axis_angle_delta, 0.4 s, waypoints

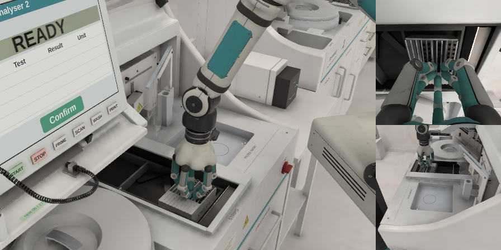R 295 426 58, -6 6 -100, -98 16 7, 17, tips 0 -19 145, 20 -6 145, 9 11 145, -10 12 145, -13 -5 146. Camera -553 695 792, 82 -24 -52, -26 -96 4

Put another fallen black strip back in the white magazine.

gripper: 2.2; thumb: 0.0 0.0 0.0; index: 0.0 0.0 0.0; middle: 0.2 0.4 0.1; ring: -0.1 0.2 0.1; little: -0.5 -0.1 0.0
